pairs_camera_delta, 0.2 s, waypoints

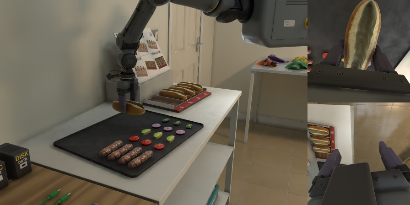R 588 -537 1607, 1 95 32, 97 7 -23, 94. L -114 17 1299, 0 95 32, 54 -27 80, 67. Base. Camera 529, 0 -95 -32

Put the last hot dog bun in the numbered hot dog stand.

R: position x=+0 y=+0 z=+0 | L: position x=+32 y=-16 z=+42 rotation rx=+0.1 ry=+0.1 rz=-0.2 grip=-1 | base forward=+0 left=+0 turn_left=+0.0
